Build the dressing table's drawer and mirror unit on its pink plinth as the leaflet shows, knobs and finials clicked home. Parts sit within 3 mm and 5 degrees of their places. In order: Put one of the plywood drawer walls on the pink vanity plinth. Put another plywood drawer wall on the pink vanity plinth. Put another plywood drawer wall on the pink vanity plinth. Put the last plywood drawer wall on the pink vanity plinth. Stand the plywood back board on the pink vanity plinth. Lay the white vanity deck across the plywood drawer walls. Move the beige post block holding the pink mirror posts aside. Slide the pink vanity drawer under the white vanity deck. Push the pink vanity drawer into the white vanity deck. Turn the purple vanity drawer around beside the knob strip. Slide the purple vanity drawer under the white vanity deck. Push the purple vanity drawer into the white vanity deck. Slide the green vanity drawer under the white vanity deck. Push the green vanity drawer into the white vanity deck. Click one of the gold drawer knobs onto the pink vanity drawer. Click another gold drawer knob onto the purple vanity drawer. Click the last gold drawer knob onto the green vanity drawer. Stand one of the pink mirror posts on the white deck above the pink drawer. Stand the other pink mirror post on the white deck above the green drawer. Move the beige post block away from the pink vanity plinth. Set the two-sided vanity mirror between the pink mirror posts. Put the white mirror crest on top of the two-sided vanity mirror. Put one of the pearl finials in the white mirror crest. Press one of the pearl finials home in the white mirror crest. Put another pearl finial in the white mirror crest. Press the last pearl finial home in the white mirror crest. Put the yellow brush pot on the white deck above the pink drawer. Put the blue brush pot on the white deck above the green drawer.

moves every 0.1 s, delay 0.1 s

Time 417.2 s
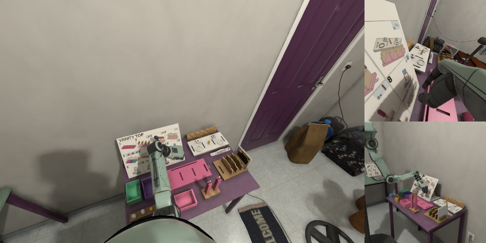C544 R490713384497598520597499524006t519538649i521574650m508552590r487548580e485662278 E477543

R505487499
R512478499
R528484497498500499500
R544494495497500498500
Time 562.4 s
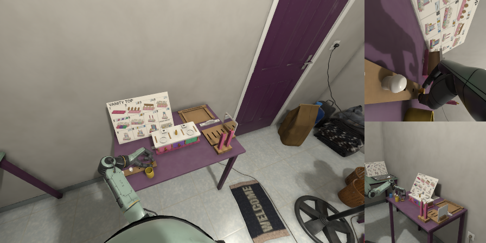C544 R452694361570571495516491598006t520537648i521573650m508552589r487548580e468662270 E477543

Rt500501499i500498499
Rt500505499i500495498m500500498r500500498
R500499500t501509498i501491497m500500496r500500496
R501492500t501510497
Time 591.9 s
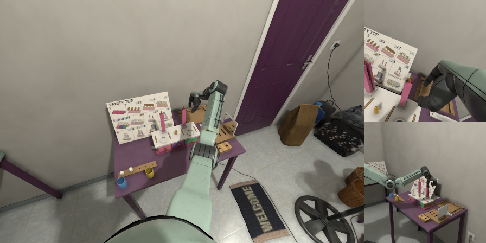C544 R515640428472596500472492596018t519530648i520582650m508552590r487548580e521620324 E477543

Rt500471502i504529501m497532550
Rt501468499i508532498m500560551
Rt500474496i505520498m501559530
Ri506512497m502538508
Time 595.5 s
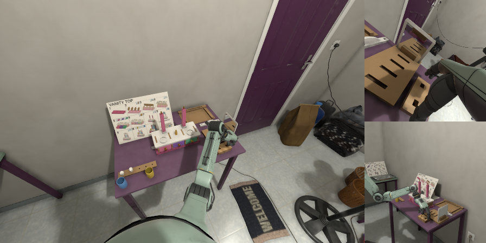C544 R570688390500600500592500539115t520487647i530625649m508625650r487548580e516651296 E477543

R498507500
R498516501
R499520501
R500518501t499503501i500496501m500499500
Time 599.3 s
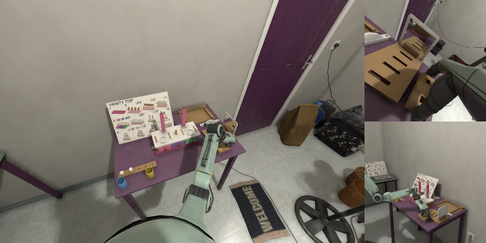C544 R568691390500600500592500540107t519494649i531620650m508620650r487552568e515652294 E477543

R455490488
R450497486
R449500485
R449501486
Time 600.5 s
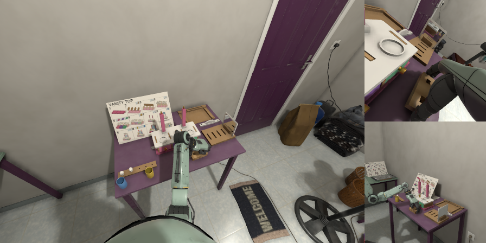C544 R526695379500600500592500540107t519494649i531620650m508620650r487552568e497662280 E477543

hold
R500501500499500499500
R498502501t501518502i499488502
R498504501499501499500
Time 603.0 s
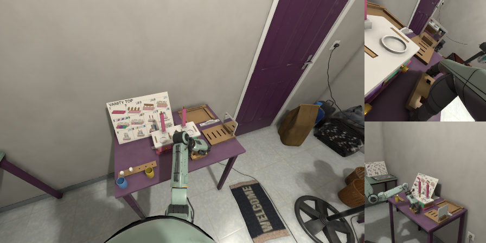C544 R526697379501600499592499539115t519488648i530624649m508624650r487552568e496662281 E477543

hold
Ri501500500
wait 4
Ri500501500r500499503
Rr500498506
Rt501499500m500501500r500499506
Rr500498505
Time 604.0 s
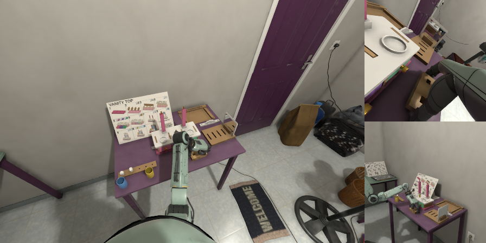C544 R526697379501600499592499539115t519488648i531626649m508624650r487550572e496662281 E477543

Ri500499500
R500494499r500499502
R500484499i500499500
R500477500r500500502
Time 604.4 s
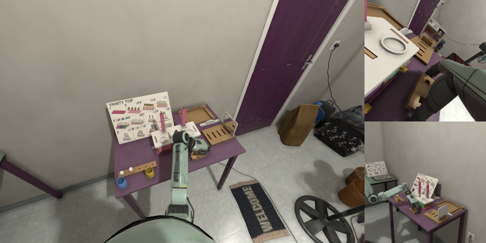C544 R526695379501600499592499539115t519487648i531625649m508625650r487549576e497662281 E477543

R500476500r500499502
R500482500r500499502
R500492500m500500499r500500502
hold
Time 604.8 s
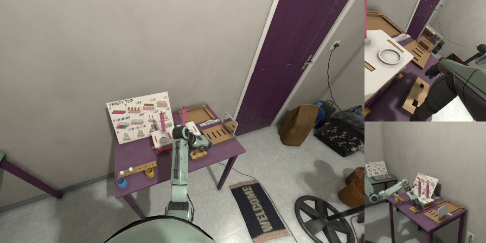C544 R526686379501600499592499539115t520487648i531624649m508625650r487548578e497661283 E477543

R500500500
hold
Rm500499500
Ri497501500m499481499
Ri493501500m498446482
Ri492500500m499438458
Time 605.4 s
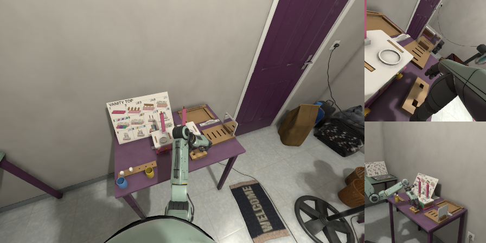C544 R526686379501600499592499539115t520487648i530625649m508619649r487549579e497660284 E477543

Ri493500500m501455446
Rm502482462
Ri498500500
Rm500499495
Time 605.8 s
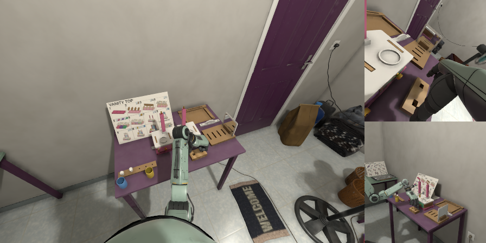C544 R526686379501600499592499539083t520487648i521625648m508553595r487549579e497660284 E477543

hold
hold
R507496506501500500500t500503501i499492502
R515491512502501500500t500506501i500489501
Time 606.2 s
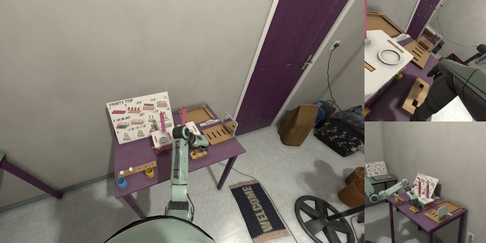C544 R526686379501600499592499539082t520487648i520625648m508552590r487549579e497660284 E477543

R518489515502501501500t500509501i500488501
R518490514502501501500t500510500i500491500
R517490514503501500500t500510500i500491500
R517489514503501500500t500510500i500490500
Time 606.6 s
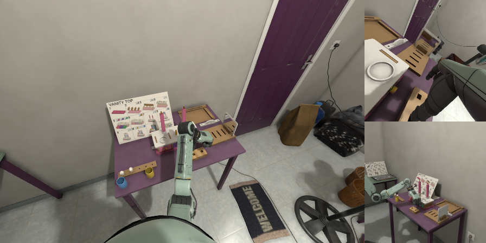C544 R533682385500600501593499538065t520497649i520611650m508552590r487549579e499658289 E477543

R517489514502501500500t500510500i500490500
R517490514502501500500t500511500i500490500
R517490514503501501500t500510500i500489500
R517489513503501501500t500510500i500489500
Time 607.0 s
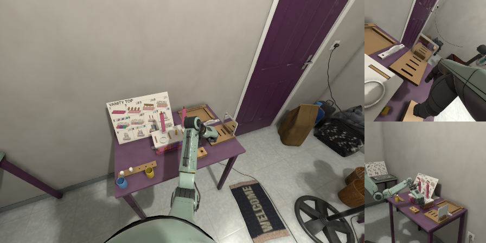C544 R541677391500600505593498536046t520510649i520598650m508552590r487549579e503654295 E477543

R518489514503501500500t500510500i500489500
R517490514503501500500t500510500i501489500
R518490514502501500500t500510500i501489500
R517489514502501500500t500510500i500494500
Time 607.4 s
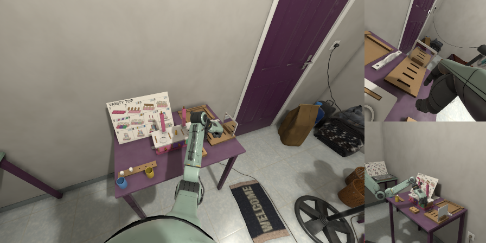C544 R548673398499600509594498535026t520523649i520584650m508552590r487549579e507650300 E477543

R517489514503501501500t500511500i500495500
R517490514503501501500t500501499i500496499
R517490513503502500500t500506498i501489498m500500497r500500498
R518489513503502500500t500502500i500499500m500500499r500500501
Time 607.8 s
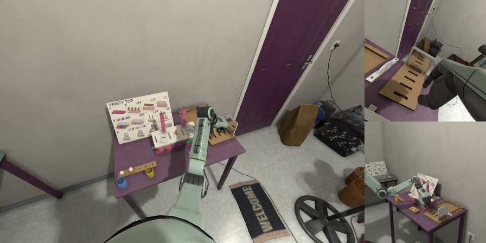C544 R556668404498599512594498533011t520534649i521575650m508552590r487549579e511645306 E477543

R518489514m500500501r500500501
R517490514502501500500t500499501
R517490514503501500500t500505499i501495499m500500499r500500499
R517490514503501500500t500502500i500501500m500500499r500499500
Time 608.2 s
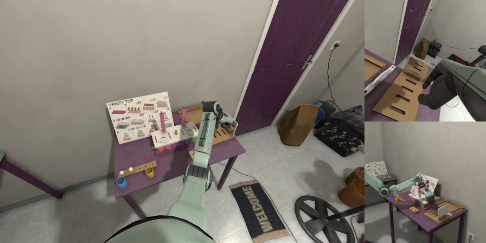C544 R564664411498599515595498531008t520536649i521574650m508552590r487549580e516639311 E477543

R517489514503501500500m500500501
R517489514503501501500m500500501
R517490514503501501500
R517490514503501500500r500501500
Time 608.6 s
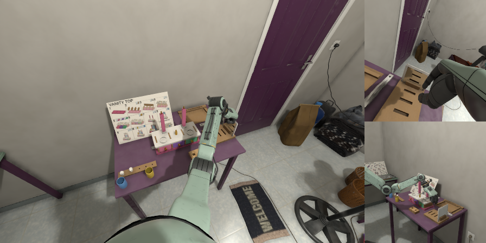C544 R572659417497598519596497529007t520538649i521574650m508552590r487548580e520632316 E477543

R517489513503501500500
R518489513502501500500
R518489514502501500500
R517490514503501500500
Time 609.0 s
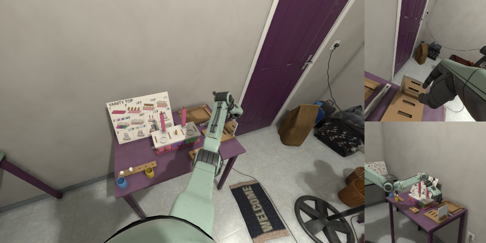C544 R579655423496598522596497528007t520538649i521574650m508552590r487549580e525624320 E477543

R517494514503502500500
R516500513503502501500
R511509509
R505516505
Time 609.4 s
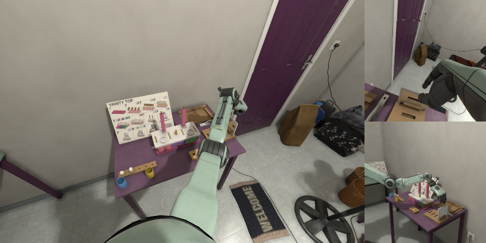C544 R587652430496597525597497526007t520538649i521574650m508552590r487549580e530614325 E477543

R502511502
R500504500
hold
hold
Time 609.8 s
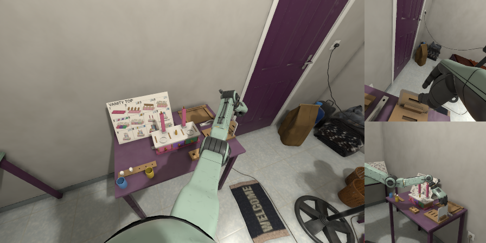C544 R589657431496596526597497525007t520538649i521574650m508552590r487549580e530612325 E477543

R498507499501500499500
R497516499
R498520499
R500519500t500502500i500499500
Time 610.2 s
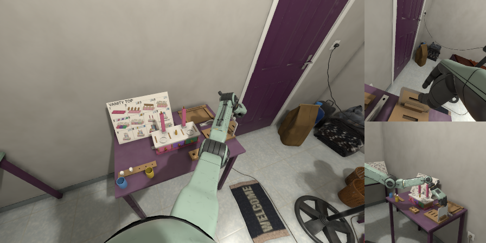C544 R588660431497596527597496525007t520538649i521574650m508552590r487549580e530615324 E477543

R500512500t500505500i500496500
R500504500t500505500
Rt500505500i501496500
Rt500505500i501496500
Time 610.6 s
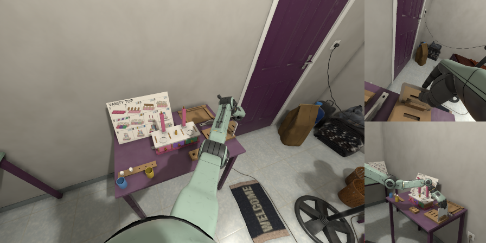C544 R588666431497596527597496525001t520542649i521571650m508552590r487549580e529615324 E477543

Ri500496500
Rt499505500i500496500
Rt500502499i500498499
Rt500507497i501494497m500500498r500500498
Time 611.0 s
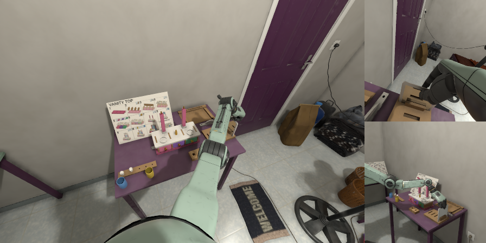C544 R588666431497596527597496525000t520546649i522568651m508552590r487549580e529615324 E477543

Rt501511496i502489496m500499496r500500496
Rt501512496i502488496
Rm500500496r500500496
Rm500500496r500500497
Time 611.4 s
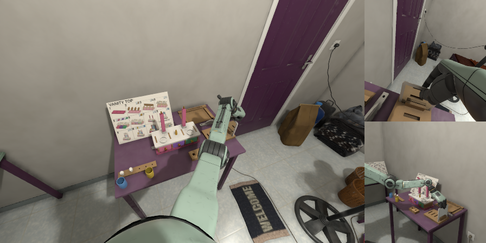C544 R588666431497596527597496525000t520547648i522567650m508552586r487549576e529615324 E477543

Rm500500496r500500497
Rm500500496r500501497
hold
Rm500500496r500501497
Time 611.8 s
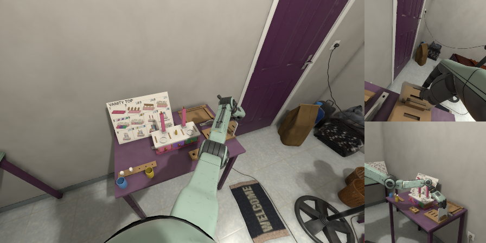C544 R588666431497596527597496525000t520547648i522567650m508552581r487549572e529615324 E477543

hold
Rm500501497r500501497
R500494499
R499486499
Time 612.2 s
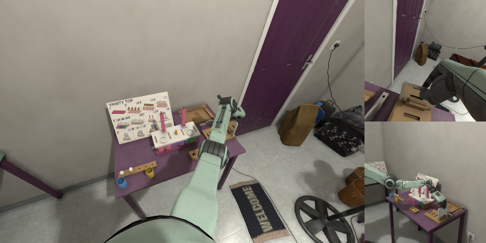C544 R588666431497596527597496525000t520547648i522567650m508552577r487550569e529615324 E477543

R500481500
R500479500
R500479500
R500480499
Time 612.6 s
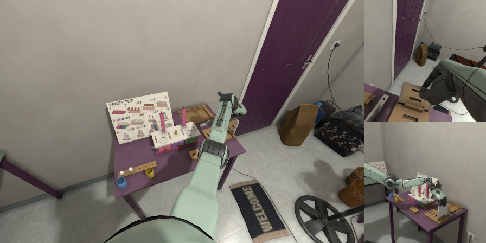C544 R588659431497596527597496525000t519547648i522567650m508553577r487551568e529615324 E477543

R499478499
R497474499500499500500t502512496m500501499r500501499
R490471497500496500500
R479471494500491500500
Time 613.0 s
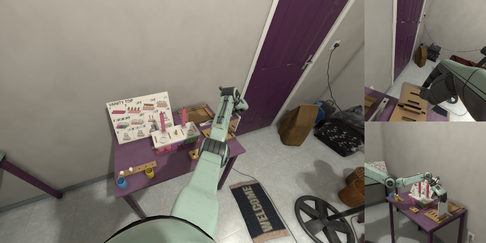C544 R587649430497596527597496526000t519547648i522567650m508554576r487551568e529614325 E477543

R470473492500487500500
R464476490499484500500
R462478489499482501500
R461478489500482501500
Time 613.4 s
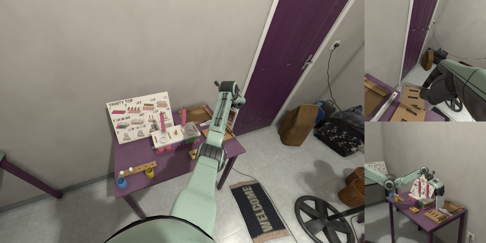C544 R575637427493596526590495543000t520547648i522567650m508554576r487552567e526620322 E477543

R460478489500482501500
R459478489499481501500
R459477489499481501500
R460478489499481500500
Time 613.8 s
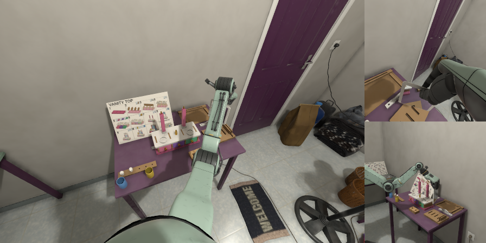C544 R557627422486596523575495566000t520547648i522567650m508554576r487552567e523625320 E477543

R460478489499482501500
R460478489499482501500
R460477489500481501500
R460478489500481501500
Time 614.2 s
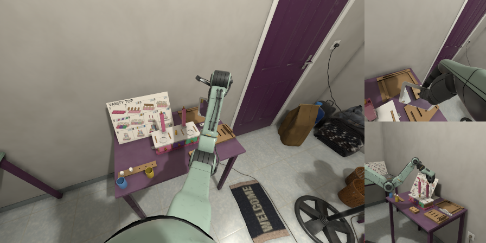C544 R539618417480596518555495584000t520547648i522567650m508554576r487552567e520626321 E477543

R459477490499482501500
R459477493499482501500
R459477495499481501500
R458478499499481501500
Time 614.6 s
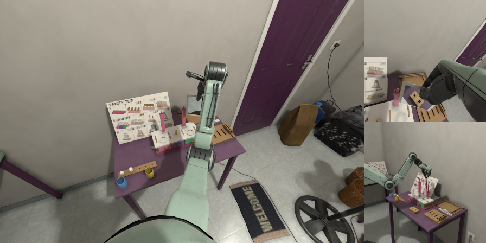C544 R521608413476596512530496595000t520547648i522567650m508554576r487552567e517622324 E477543

R458477503500482501500
R457477507500482500500
R457478510500482500500
R458481512500483501500
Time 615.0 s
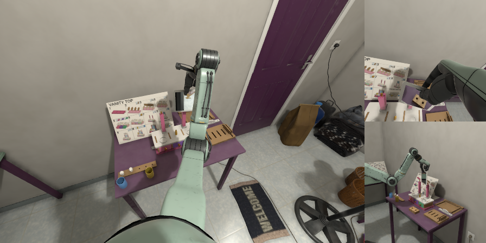C544 R503598413474596504502496600000t520547648i522567650m508554576r487552567e512614330 E477543

R463489512500485501500
R476505508500490501500
R489515503501495501500
R497511501
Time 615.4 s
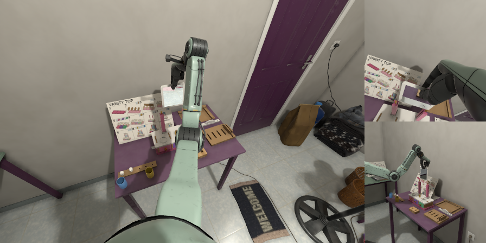C544 R487594417474596498480497598000t520547648i522567650m508554576r487552567e507606334 E477543

R500502500
hold
hold
hold
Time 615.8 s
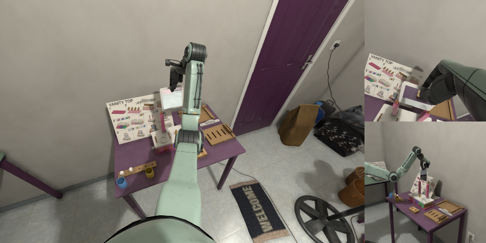C544 R486597418473596498479496598000t520547648i522567650m508554576r487552567e506609333 E477543

hold
R501500500
hold
R500500500
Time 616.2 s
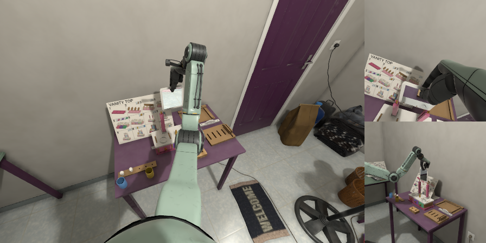C544 R486598418473596498479496598000t520547648i522567650m508554576r487552567e506609333 E477543

hold
hold
R499503499500501500500
R498507498
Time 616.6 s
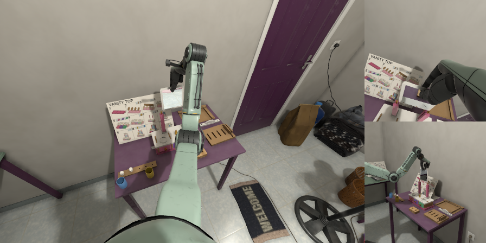C544 R487598418473596498479496598000t520547648i522567650m508554576r487552567e506609333 E477543

R498509498
R499509499
hold
R500501500
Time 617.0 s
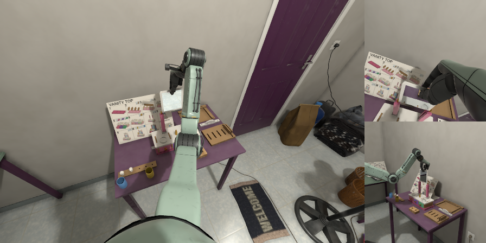C544 R486602417473596498480496598000t520547648i522567650m508554576r487552567e506612331 E477543

hold
hold
R501499500
R501500500
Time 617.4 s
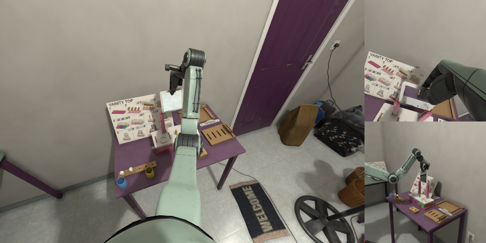C544 R486602417473596498480496598000t520547648i522567650m508554576r487552567e506612331 E477543

R501504500
R500507500
R500508500
R500507500
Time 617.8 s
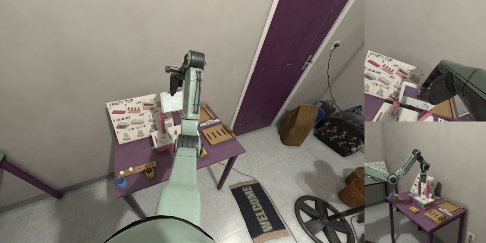C544 R486605418473596499480496598000t520547648i522567650m508554576r487552567e506613331 E477543

R500505499
hold
hold
R500499500
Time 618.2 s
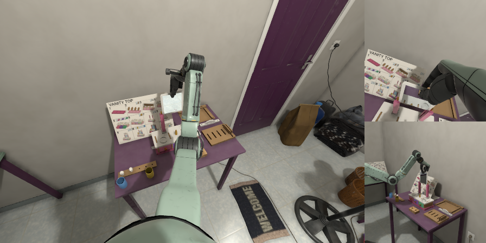C544 R486607417473596499480496598000t520547648i522567650m508554576r487552567e506615330 E477543

R500501500
R500509500
R500519500
R500525500
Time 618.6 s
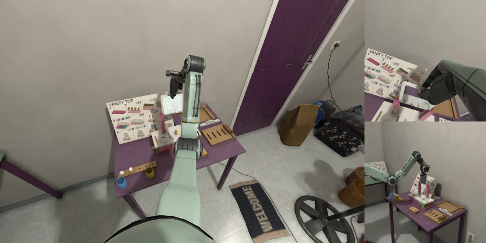C544 R486610418473596498480496598000t520547648i522567650m508554576r487552567e506616329 E477543

R500527500
R500527500
R500528499
R500528499
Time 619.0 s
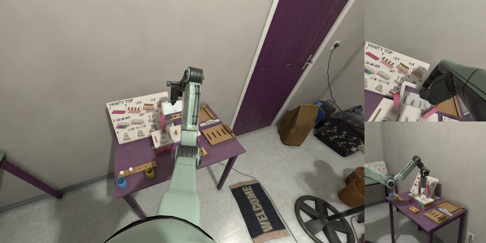C544 R486622418473596498480496598000t520547648i522567650m508554576r487552567e505623325 E477543

R500527500
R500527500
R500527499501501500500
R500524499
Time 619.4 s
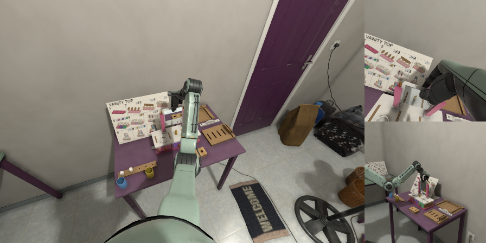C544 R486634418473596498480496598000t520547648i522567650m508554576r487552567e505630320 E477543

R500520499
R500511500
hold
hold
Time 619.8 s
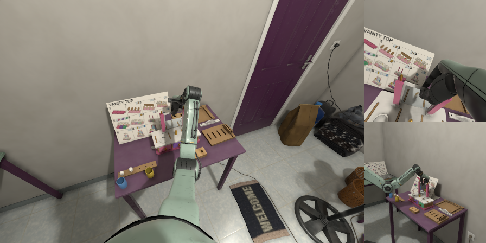C544 R486641418473596499480495598000t520547648i522567650m508554576r487552567e504635317 E477543

R500501500t502509497i501492497
Rt501503499i501497499
Rt500499500i500501500
hold
Rt500499500i500501500
Rt500499500i500501500
Rt500497500i499503500
Rt500492500i499507500m500499503r500498504
Rt500492500i499507500m500499504r500497507
